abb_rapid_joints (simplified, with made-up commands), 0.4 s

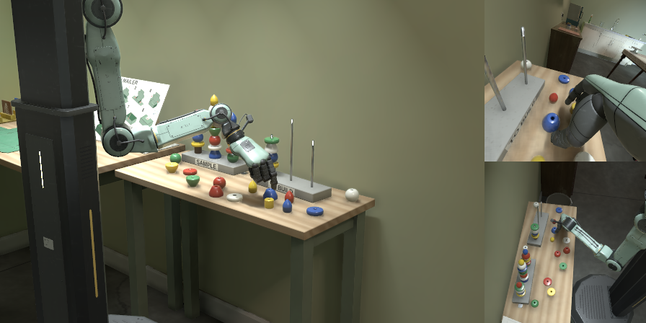R joints 37 -2 108 -29 -77 76, 421 -361 67, 31 -9 -95, -30 -95 -1, 46, tips 20 11 149, 19 101 150, 8 52 89, -13 49 79. Torso joints 677. Camera -1238 -1545 738, 76 59 -28, 61 -79 0
MoveAbsJ [37.1,-2.2,107.7,-28.9,-76.9,75.9], v10, fine, tool0;
g_MoveTo 46.5;
Set_thumb [19.5,10.9,148.8];
Set_index [19.3,100.8,149.9];
Set_middle [8.1,52.1,89.1];
Set_ring [-13.4,48.6,79.4];
Set_torso [677.2];

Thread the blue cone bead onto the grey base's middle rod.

MoveAbsJ [36.7,-1.5,104.3,-29.6,-74.8,77.6], v40, fine, tool0;
g_MoveTo 39.6;
Set_thumb [19.5,15.9,148.8];
Set_index [19.3,95.8,149.9];
Set_middle [8.1,52.1,89.0];
Set_ring [-13.3,48.6,79.5];
